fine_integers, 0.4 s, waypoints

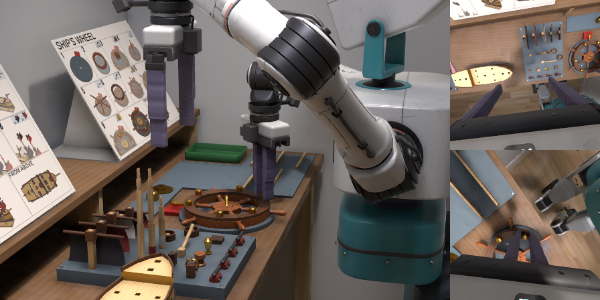R 323 -141 40, 0 0 -100, -70 71 0, 22. L 380 290 289, 0 0 -100, 0 -100 0, 128. Base. Camera 0 1392 584, 25 -93 -27, -97 -26 -1
32254,-14118,4037,11882,-29065,4,2178,37988,28984,28950,31406,23,6,12800,0,0,0

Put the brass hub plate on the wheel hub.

32501,-14228,5329,12068,-28980,-8,2890,38014,28984,28925,31405,24,2,12800,3,5,3
